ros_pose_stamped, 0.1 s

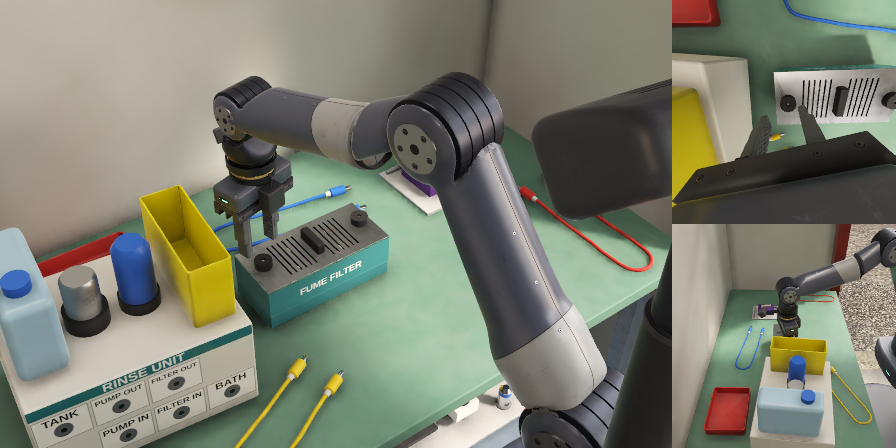R 596 42 144, -1 0 -100, 14 -99 0, 42. Base. Camera -229 624 1037, 57 -50 -65, -67 -75 0
pose: {position: {x: 0.5958, y: 0.0424, z: 0.1444}, orientation: {x: -0.997, y: -0.072, z: 0.006, w: 0.000}}
gripper: {position: 0.0415}
base: {forward: 0.0000, left: 0.0000, turn_left: 0.000}

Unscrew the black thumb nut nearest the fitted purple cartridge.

pose: {position: {x: 0.5957, y: 0.0419, z: 0.1390}, orientation: {x: -0.997, y: -0.077, z: 0.003, w: 0.003}}
